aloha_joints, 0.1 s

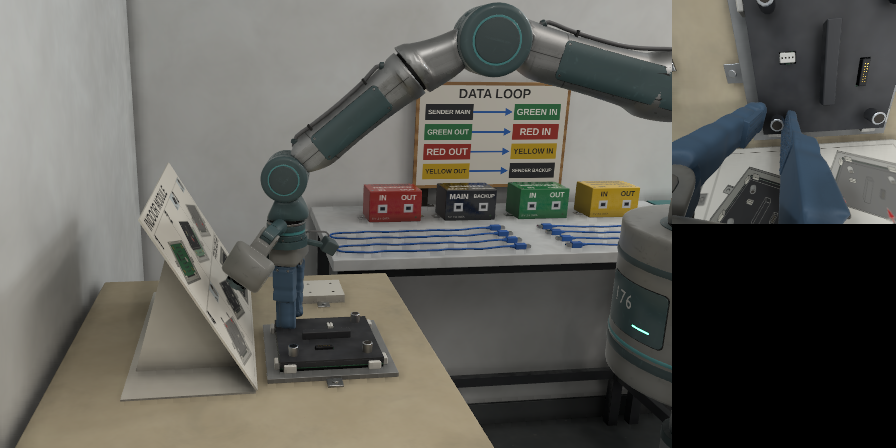R joints 10 68 63 0 50 12, 724 -124 37, 0 0 -100, 37 93 0, 24. Torso joints 258. Base. Camera 822 932 498, -16 -95 -27, -99 16 2
[0.177, 1.183, 1.092, 0.002, 0.867, 0.206, 0.26, 0.258, 0.000, 0.000, 0.000]

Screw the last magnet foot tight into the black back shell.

[0.173, 1.172, 1.117, -0.001, 0.853, -0.275, 0.26, 0.258, 0.000, 0.000, 0.000]
